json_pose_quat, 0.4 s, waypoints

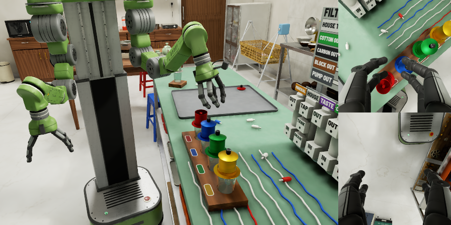R 358 -287 60, 0 0 -100, 0 100 0, 126, tips 18 -74 147, 18 74 147, -18 74 147, -18 -74 147. L 565 314 220, 30 19 -94, 54 -84 1, 30, tips 19 23 147, 18 -24 147, -18 -23 147, -18 23 147. Base. Camera 1279 -163 579, -84 34 -42, 39 92 -4
{"right": {"position": [0.358, -0.287, 0.060], "rotation": [0.001, 0.000, -1.000, 0.000], "gripper": 0.126, "thumb": [0.018, -0.074, 0.147], "index": [0.018, 0.074, 0.147], "middle": [-0.018, 0.074, 0.147], "ring": [-0.018, -0.074, 0.147]}, "left": {"position": [0.565, 0.314, 0.220], "rotation": [0.048, -0.945, -0.275, -0.173], "gripper": 0.030, "thumb": [0.019, 0.023, 0.147], "index": [0.018, -0.024, 0.147], "middle": [-0.018, -0.023, 0.147], "ring": [-0.018, 0.023, 0.147]}, "base": [0.000, 0.000, 0.000]}

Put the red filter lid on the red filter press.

{"left": {"position": [0.465, 0.420, 0.198], "rotation": [0.082, -0.893, -0.406, -0.176], "index": [0.018, -0.023, 0.147], "middle": [-0.018, -0.023, 0.146]}}
